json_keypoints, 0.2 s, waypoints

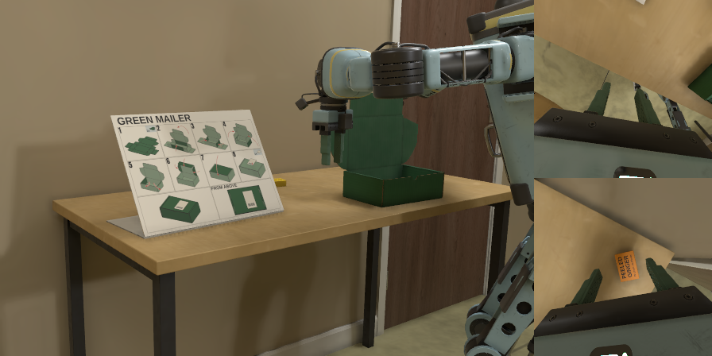R 486 -684 113, 37 3 -93, 10 -99 1, 78. L 457 234 162, -1 1 -100, -35 -94 0, 44. Base. Camera 136 1647 379, 32 -93 -18, -94 -33 1
{"right": {"points": [441.4, -686.8, 224.3, 480.6, -634.9, 112.2, 490.6, -732.2, 113.3]}, "left": {"points": [457.8, 233.0, 282.1, 445.6, 203.9, 162.0, 467.5, 263.6, 162.2]}, "base": [0.0, 0.0, 0.000]}

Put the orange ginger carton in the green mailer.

{"right": {"points": [444.7, -687.1, 205.7, 482.5, -635.3, 93.1, 493.4, -732.4, 94.5]}, "left": {"points": [457.6, 232.8, 282.5, 445.4, 203.7, 162.4, 467.3, 263.3, 162.6]}, "base": [0.0, 0.2, 0.000]}
